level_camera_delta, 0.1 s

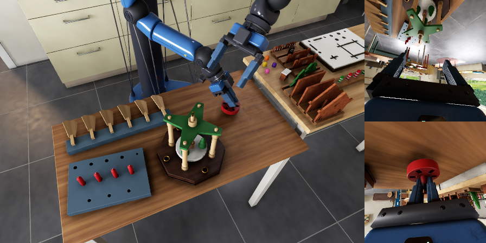R 202 726 656, 56 77 -30, 47 0 88, 15. L 117 437 500, -50 72 -47, 69 0 -73, 94. Base. Camera 1512, -1 79 61, 100 1 0

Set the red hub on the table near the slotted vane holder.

R456504531499496499486 L500500500500500500500 B500500500
